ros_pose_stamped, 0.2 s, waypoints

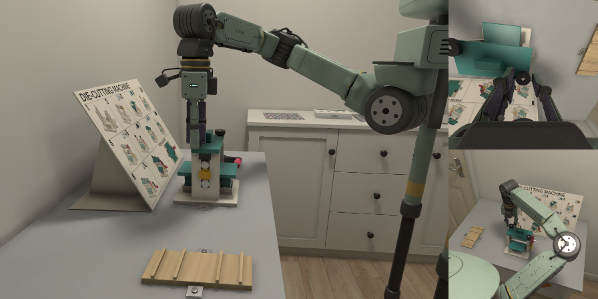R 672 146 941, 1 0 -100, -24 97 0, 34. Base. Camera 452 811 1118, 21 -94 -28, -97 -23 2
pose: {position: {x: 0.6716, y: 0.1456, z: 0.9410}, orientation: {x: -0.121, y: 0.993, z: -0.001, w: 0.004}}
gripper: {position: 0.0337}
base: {forward: 0.0000, left: 0.0000, turn_left: 0.000}

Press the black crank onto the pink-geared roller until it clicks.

pose: {position: {x: 0.6717, y: 0.1457, z: 0.9410}, orientation: {x: -0.118, y: 0.993, z: 0.000, w: 0.004}}
gripper: {position: 0.0408}
base: {forward: 0.0001, left: 0.0000, turn_left: 0.000}
